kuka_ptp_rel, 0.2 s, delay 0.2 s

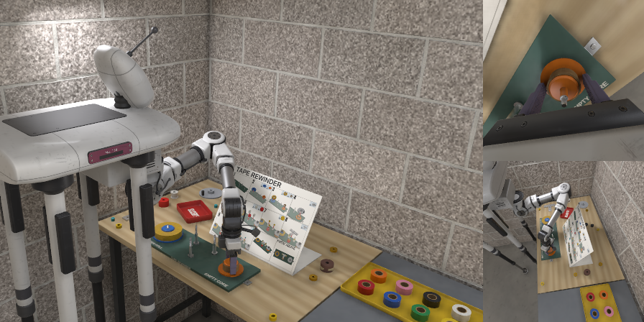R joints -10 102 101 140 91 73 -94, 403 -264 39, 0 -1 -100, -59 -81 0, 71. Torso joints 637. Base. Camera -660 -1250 996, 69 62 -36, 68 -73 3

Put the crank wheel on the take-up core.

PTP_REL {A1 -0.36, A2 0.61, A3 -1.39, A4 0.14, A5 -1.43, A6 0.42, A7 0.34}
